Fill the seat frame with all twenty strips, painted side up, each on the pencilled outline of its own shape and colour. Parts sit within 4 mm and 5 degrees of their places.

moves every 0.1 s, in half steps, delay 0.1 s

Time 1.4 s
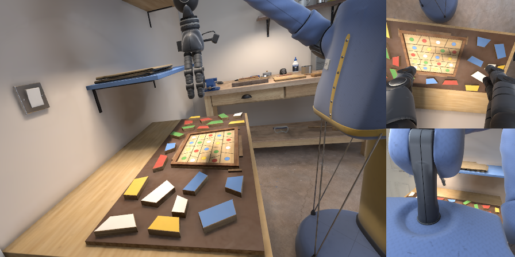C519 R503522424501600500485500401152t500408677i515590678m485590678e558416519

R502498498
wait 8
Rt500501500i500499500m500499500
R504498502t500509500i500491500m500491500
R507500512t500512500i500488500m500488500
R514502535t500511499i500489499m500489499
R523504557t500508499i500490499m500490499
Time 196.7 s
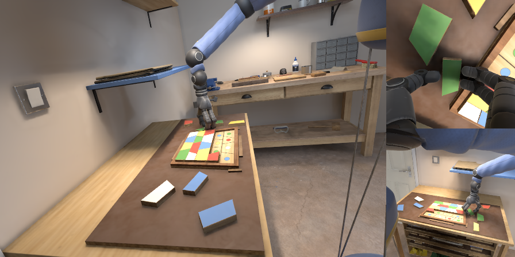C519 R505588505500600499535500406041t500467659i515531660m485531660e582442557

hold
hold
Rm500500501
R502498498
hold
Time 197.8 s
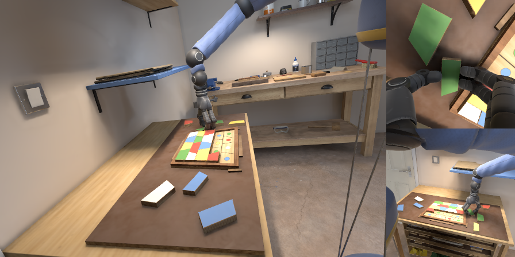C519 R505588505500600500535500406034t500472658i515528660m485527660e582443556

R502496498t500503499i500497499m500497499
R502490498t500503499e494494498
R502484498t500504499m500497500
R500472496t500505498i500497499m500496499
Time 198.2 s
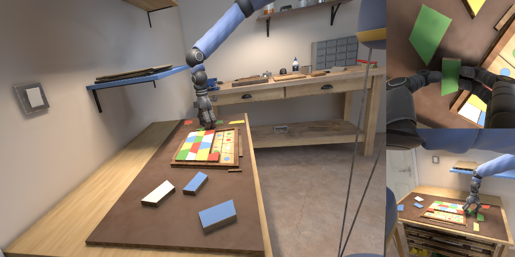C519 R505586505500600500535500406032t500472658i515527659m485527660e582441557

R502464496i500496499m500495499
R503460484500494500500t500506498
R504462466500486500500i500495499
R506470436502474500500m500494498
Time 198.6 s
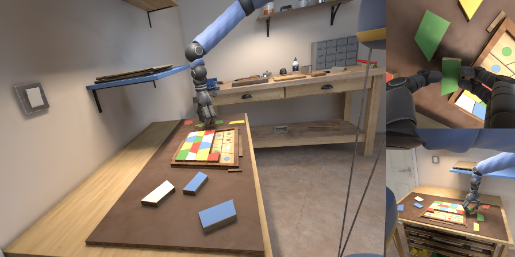C519 R505580502499600499540500408032t500473659i515527660m485527660e583439557

R510484408502462498500t500506497
R511492384500452498500e436508464
R512496372500446500500e432510460
R514496367500444500500e427512454
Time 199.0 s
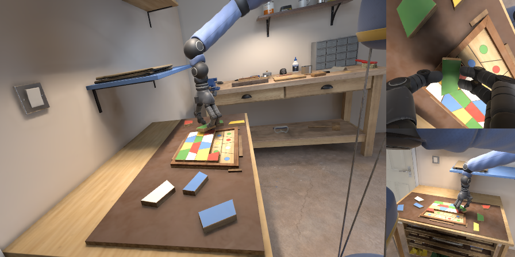C519 R507578479499600500568501427032t500473659i515527660m485526660e571441551

R516498369500444500500e423512447
R511496376500448500500
R511496386500452500500
R512498403498458498500
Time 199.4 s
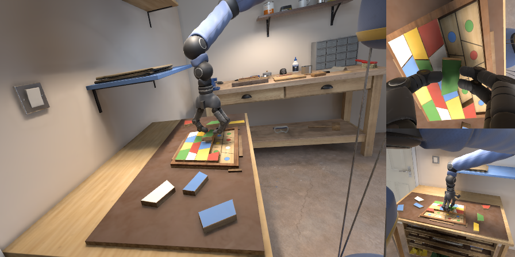C519 R509578453499600500591501458032t500473659i515527660m485526660e554443539

R511500419498466498500e451510455
R508502438500476500500e460504464
R505502456500482500500
R506502472498488500500
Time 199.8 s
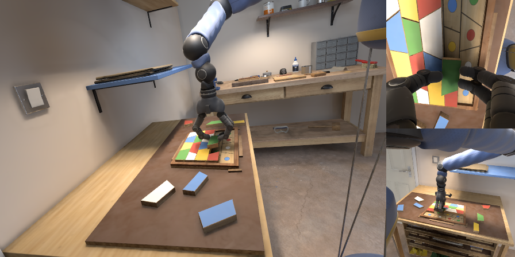C519 R511579439500600500597500477032t500473659i515527660m485526660e545445530

R505500486
R502498494
hold
hold
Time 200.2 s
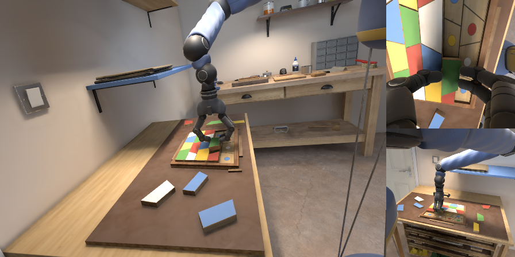C519 R511579438500600499598500480032t500473659i515527660m485526660e544445529

R502498498
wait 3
R502500498502498500500
R502504500
R502508500500498500500
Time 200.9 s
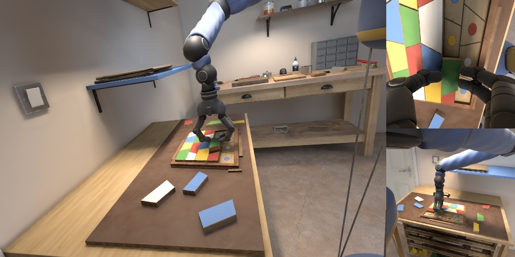C519 R511580438500600500598500480032t500473659i515527660m485526660e544446529

R500510498
R498508494
R496506492
R498508494
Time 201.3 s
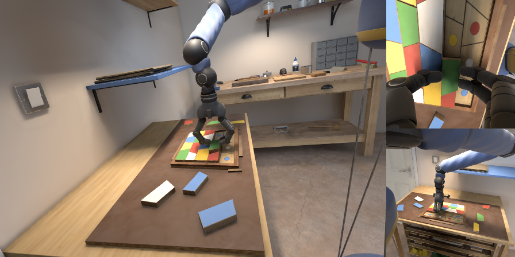C519 R510583437500600499598500481032t500473659i515527660m485526660e543447528

R500510496
R502510498
R502506498
R502502500
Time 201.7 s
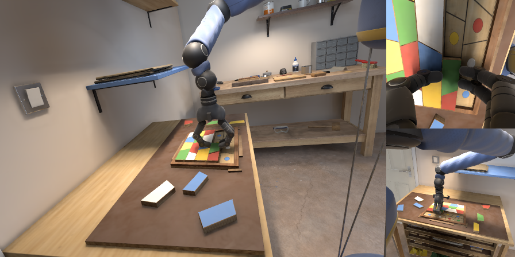C519 R510585437500600499598500481032t500473659i515527660m485527660e543449527

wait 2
Rt500505498i500496499m500495498
Rt500502499i500499499m500498499
Rt500499500i500501500m500501500
Rt500497500i500502500m500502500
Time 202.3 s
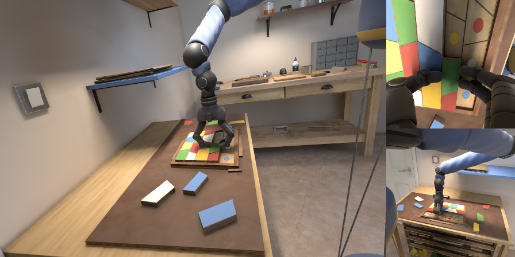C519 R510585437500600499598500481032t500473658i515527660m485527660e543449527

Rt500496500i500504500m500504500
Rt500495501m500504500
hold
hold
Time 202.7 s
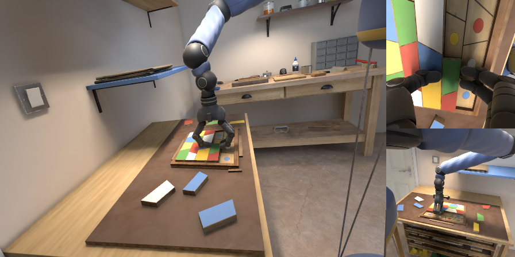C519 R510585437500600499598500481041t500468658i515531660m485531661e543449527

Rt500497501
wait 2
R502492498
R502484498
R506476502500496500500
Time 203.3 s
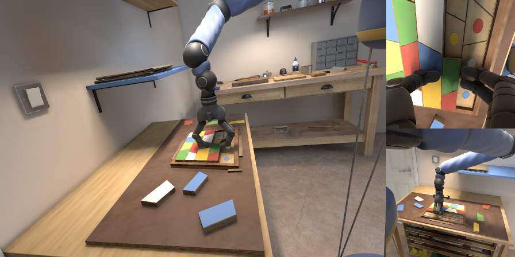C519 R510584437500600499598500481042t500466659i515531660m485531661e543448528

R509474511500490500500t500501500
R520482529500478500500
R531492552500466500500
R543496579500452500500e565480560
